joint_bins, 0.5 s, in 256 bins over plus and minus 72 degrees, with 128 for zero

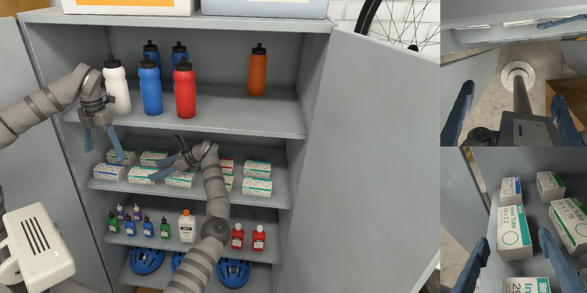R joints 96 9 -69 46 -77 102 -94, 615 93 56, -25 84 -49, 96 28 0, 82. L joints 166 10 -143 65 -70 139 156, 425 143 248, 0 0 -100, 0 -100 0, 124. Camera -138 -512 772, 78 33 -54, 39 -92 1

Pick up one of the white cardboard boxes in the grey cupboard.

125 128 128 132 128 123 131 165 128 128 128 128 128 128 128 255
